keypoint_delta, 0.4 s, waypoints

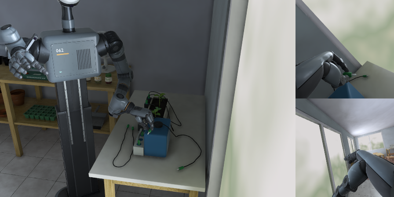R -406 361 992, 76 47 -45, -24 -44 -87, 96, tips 17 -13 122, 29 106 123, 6 107 125, -18 107 121. L 18 787 1297, 47 87 -12, -81 48 33, 0, tips 15 -36 123, 25 -58 124, 6 -45 64, -14 -43 57. Base. Camera 997, 0 43 90, 100 -1 0

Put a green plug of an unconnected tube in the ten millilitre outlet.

R500500500 L442470607574450511562443502t504482494i499516493m500500500r500500500 B500500500
